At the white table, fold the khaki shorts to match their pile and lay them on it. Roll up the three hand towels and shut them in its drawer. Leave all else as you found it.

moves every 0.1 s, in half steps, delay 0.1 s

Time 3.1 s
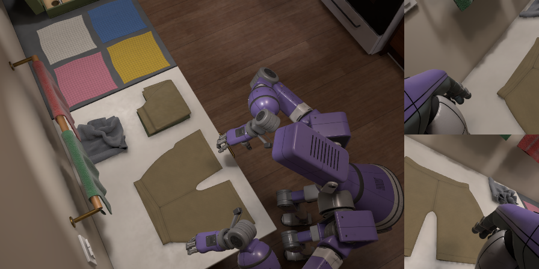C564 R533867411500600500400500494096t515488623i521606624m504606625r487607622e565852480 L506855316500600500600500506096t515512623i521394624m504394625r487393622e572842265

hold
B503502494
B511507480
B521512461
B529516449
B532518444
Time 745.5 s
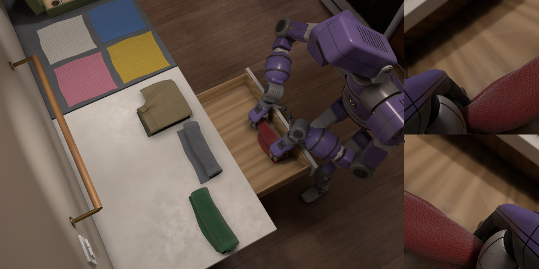C564 R570928472525596509415526455027t515525625i521567626m504566626r488561622e596854550 L589928435521597515585474545020t515472625i521437625m504437625r487442622e665882400

R500500500
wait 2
R500502500t500501500i501501500m500501500r500502501 L500504500t500501500i500498500m500498501r500497500
R500504500t500491501i501510501m499511501r500513502 L500506500t499511501i500487502m500487502r500484502
R500504500t500481500i500521500m499522500r500524501 Lt499522500i500475501m500475501r500471501
R500504500t500479499i500522499m500518500r500527499 L500502500t500524500i500475500r500470499
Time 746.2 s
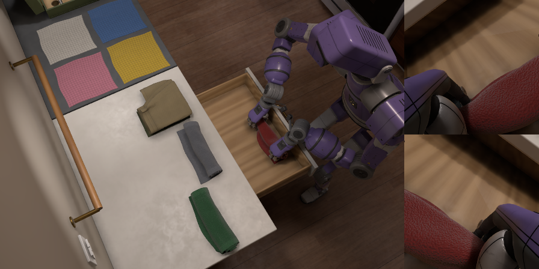C564 R570929472525596509415527455054t515512626i521582626m504581626r487578623e596854550 L589929436521597515585474545053t515487625i521419627m504419627r487421624e665882400

Rm500516499 Li500484498m500483498
Rr500510498 Lm500492499
Ri500502500 Li500496499m500494499
R500498500
Li500499500
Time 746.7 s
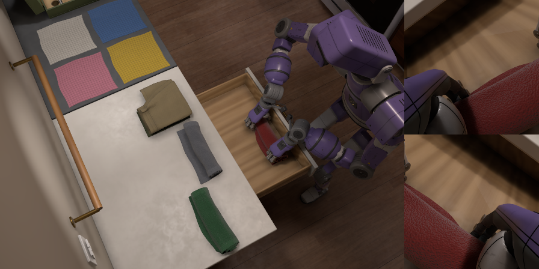C564 R570929472525596509415527455076t515501624i521592625m504592626r487593621e596855550 L589929436521597515585474545077t515499625i521408625m504407625r487408621e665882400

R500498500 L500498500
R500498500
R500496500 L499498498
L497496499m500500501
R497496499 Lm500501500
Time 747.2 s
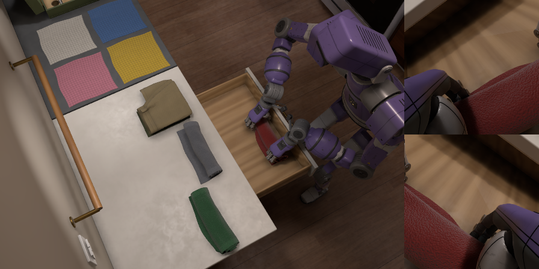C564 R570928472525596509415527455076t515501624i521592625m504592626r487593621e596854550 L589928435521597515585474545077t515499625i521407625m504407625r487408621e665882400

R497496499 L500496500m500501500
R500496500 L500494500
R500496500
R500496500 L497496499
R497494499 L499494498
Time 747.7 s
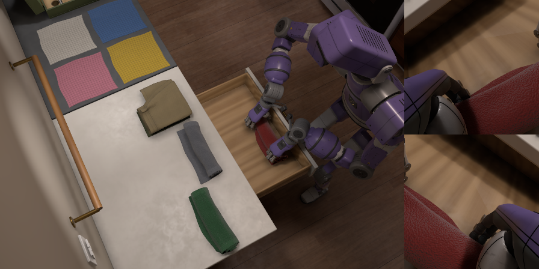C564 R570927472525596509415527455076t515501624i521592625m504592626r487593621e596854550 L589927435521597515585474545077t515499625i521407625m504408625r487408621e664882400

R497492499 L500492500
R499490498 L500490500
R500490500 L497490499
R499486498 L497486499
R499480498 L497480499e493498493
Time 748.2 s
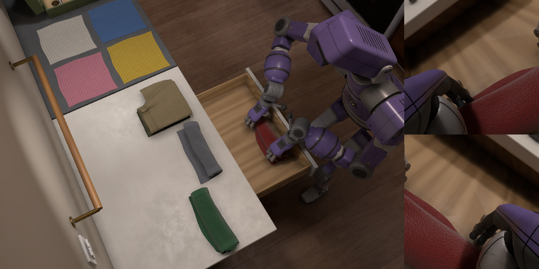C564 R570924472525596509415526455076t515501624i521592625m504592626r487593621e595853551 L588924435521597515585474545077t515499625i521407625m504408625r487408621e664882400

R496474498 L496474498
R493470497499500503500 L495470496499500503500
R491466497 L492466496
R488464493498500501500 L488464493498500501500
R486466493497500502500 L486464493498500501500
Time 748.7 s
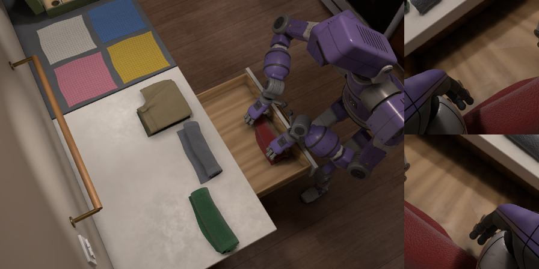C564 R568916471524597508414525455076t515501624i521592625m504592626r487593621e593850551 L587916434520597514586476545077t515499625i521407625m504408625r487408621e661882400

R484468491498500504500 L486468493498500504500
R484470491499500506500 L486470493498500504500
R484474491498500504500 L484474491498500504500
R488482493 L486480493498500504500
R491488497499500503500 L489488495
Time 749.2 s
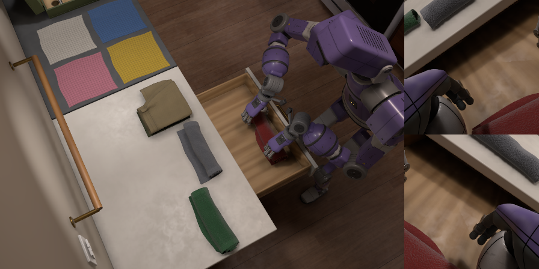C564 R563909469521598507413521455076t515501624i521592625m504592626r487593621e590849551 L582908432516598512587480546077t515499625i521407625m504408625r487408621e657881399

hold
R499498498
L500500500
hold
R498498501t500498500i500502500m500502500r500502500 L497498499t500504499i500496500m500496500r500496500
R492492498498500501500t500492500i500508500m500508500r500508500 L492490498498500501500t500509499i500491500m500491500r500491500
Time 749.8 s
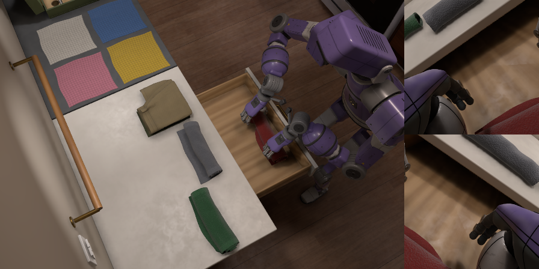C564 R563908468520598507413520455077t515501624i521593625m504593626r487593621e590849551 L582908432516598512587480546078t515500625i521407625m504407625r487407621e656881399

R484482494497500502500t500488499i500509500m500513500r500510500 L484482494498500504500t500512498i500489499m500488500r500490500
R473472492498500504500 L474472491499500506500r500492500
R465466487499500506500i500505499r500506500 L466466489497500507500r500495500e464492493
R458462485497500507500 L458462487496500505500t500501500e457488493
R454462485496500505500 L454462485496500505500i500499500
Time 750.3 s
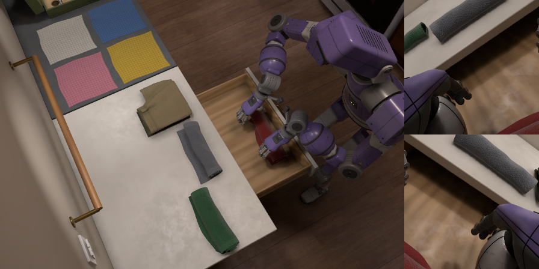C564 R555900466516599504413516454096t515489623i521604625m504606626r487606621e586848549 L574900429512599510587485546096t515511623i521396624m504395625r487395622e648879398

R451464485496500505500 L451462485496500505500
R451468485496500505500 L453468483496500505500
R448468484497500507500 L450468483499500506500
R447468482e472496480 L447468482499500506500
R447470482498500504500 L446468484498500504500
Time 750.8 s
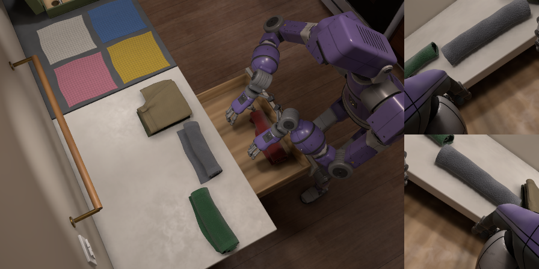C564 R543892462511599502412511454096t515489623i521605624m504606626r487606621e580848544 L562892425508599508588490547096t515511623i521395624m504395625r487394622e637875398

R443472483498500504500 L444470482498500504500
R444474482498500504500 L444474482498500504500
R444476482498500504500 L444476482498500504500e455470480
R443480480498500504500 L444480482498500504500e456464470
R442484479498500504500 L442484479498500504500e460464476
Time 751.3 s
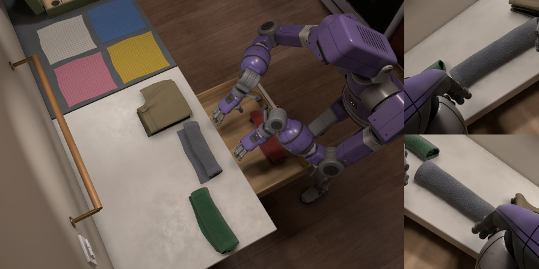C564 R526885456508600500412507453096t515489623i521605624m504606626r487606621e573848536 L545884420504600505588494547096t515511623i521395624m504395625r487394622e624867395

R441488480 L441488480e462462475
R442494479 L442494479499500503500e463462477
R441496477499500503500 L441494477e464458476
R438496476 L438494476499500503500e463454481
R438496476 L439496474e464452483
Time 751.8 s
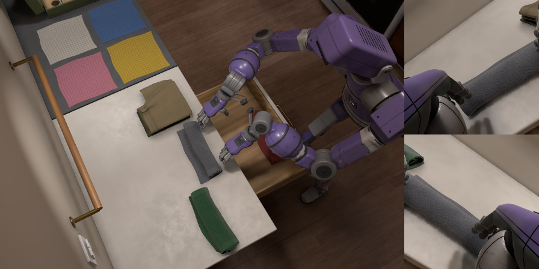C564 R511883451506600500412505453096t515489623i521605624m504606626r487606621e566848525 L530882415503600505588495547096t515511623i521395624m504395625r487394622e613855390

R440496475499500503500 L440498475e466448485
R443498476 L443498476e468448488
R448502477 L448500477499500503500e469452494
R450518476 L449516479e474454501
R454534478 L454534478501500502500e474458508
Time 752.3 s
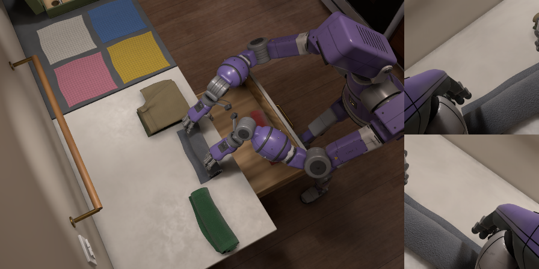C564 R496883445506600499412505453096t515489623i521605624m504606626r487606621e561847512 L515882408502600504588496547096t515511623i521395624m504395625r487394622e604842388

R466550485500502500500 L466548482502500499500e481470511
R483556492 L482554491e488484511
R493552497500500500500 L493552497e494492509
R499542498 L497544499e496496508
R500536500 L500536500502500499500e497500509
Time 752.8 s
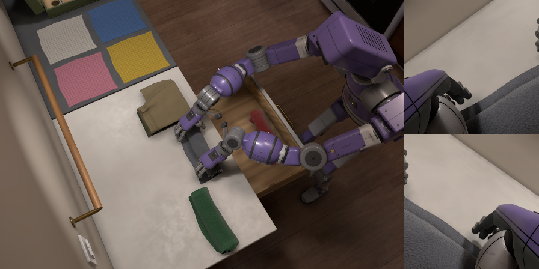C564 R489895442506600499412505454096t515489623i521605624m504606626r487606621e561849506 L509895405503600505588495547096t515511623i521395624m504395625r487394622e601837391

R500526500 L500526500e497500507
R500510500 L500512500e499500503
hold
R500500500
hold
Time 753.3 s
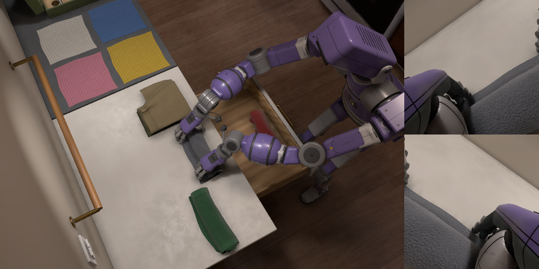C564 R489900442506600499411505454096t515489623i521605624m504606626r487606621e562851506 L509899405503600505588495547096t515511623i521395624m504395625r487394622e601837392

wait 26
Rt500505501i500496501m500499500r500498500 Lt500495501i500504501m500502500r500502500
Rt500511501i500490501m500493500r500492500 Lt500488501i500510501m500508500r500507500
Rt500515501i500486501m500489500r500487500 Lt500484501i500514501m500512500r500512500
Rt500513500i500488500m500489500r500487500 Lt500487500i500512500m500512500r500512500
Rt500511500i500490500m500489500r500487500 Lt500488500i500511500m500512500r500512500
Rt500512500i500489500m500488500r500487500 Lt500487500i500511500m500512500r500512500
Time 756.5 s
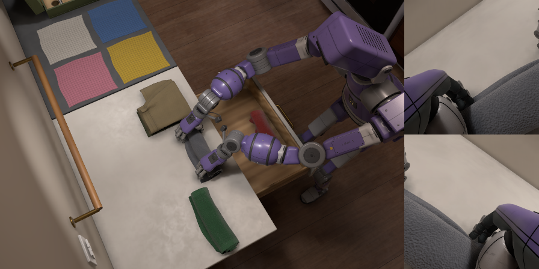C564 R489900442506600499412505454069t515506624i521588626m504593626r487590621e562851506 L509899405503600505588495547067t515493624i521412626m504409625r487409622e601837392

Rt500514500i500489500m500488500r500488500 Lt500485500i500511500m500512500r500512500
Rt500512500i500489500m500488500r500488500 Lt500488500i500511500m500512500r500512500
Rt500510500i500488500m500488500r500488500 Lt500491500i500512500m500512500r500512500
Rt500509500i500487500m500487500r500488500 Lt500491500i500512500m500512500r500512500
Rt500509500i500493500m500488500r500495500 Lt500496500i500506500m500511500r500507500
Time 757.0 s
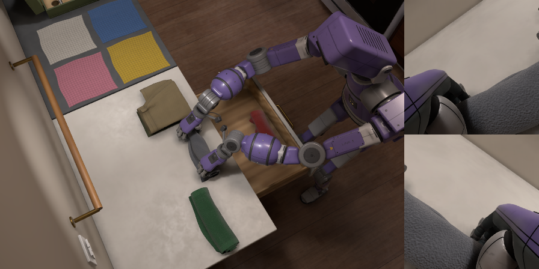C564 R489900442506600499411505454038t515520625i521573626m504575626r487573622e562851506 L509899405503600505588495547034t515477624i521429626m504426625r487427622e601837392

Rt499504500i500494500m500494500r500495500 Lt500497500i500505500m500505500r500505500
Rt499506499i500496499m500496499 Lm499500500r500506500
Ri500494499r500492500 Lt500494499i500506499m500500499r500507500
Rt500511497i500492498m500496499r500492500 Lt501489497i500508498m500503499r500506500
Rt501514497i499491498m500496499 Lt501487497i499508498m500504499
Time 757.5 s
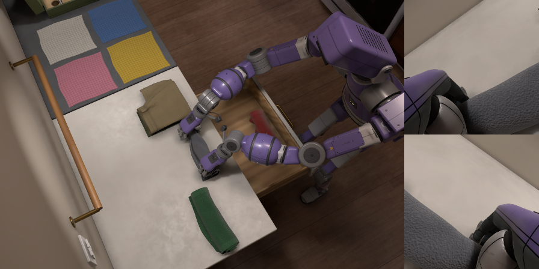C564 R490900442506600499412505454025t515525625i521566626m504566625r487563622e562851506 L509899405503600505588495547021t516472624i521437625m504433625r487438622e601837392

Rt501513497 Lr500503500
hold
Ri500492498m500497499r500497499 Lt500493498i500505499
Ri500493498m500498499 Lt500495499i500504499m500501500r500502500
Rt500509498 Lt500497499
Rt500507499i500495499m500499500 Li500503499
Rt500506499 Lt500498500i500502500
Rt500505499i500496499 Lm500500501
Rt500505499r501496499 Lt499498500
Rt500504499i500496499 Lr500501500
Rt500504499m500499500 Lr501502500
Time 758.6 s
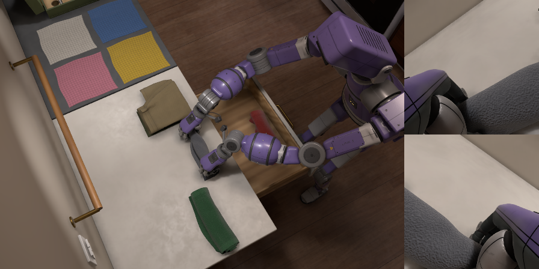C564 R489900442506600499412505454023t516526625i521564626m504564625r488560622e562850506 L509899405503600505588495547019t515472625i521438626m504436625r487442622e601837392

Rt500504499
Ri500497500
hold
Ri500496499
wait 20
R500490500 L502490499
R503476501 L502478499498500501500
R504462499 L504464499e502484474
R507458500498500501500 L508456502499500503500
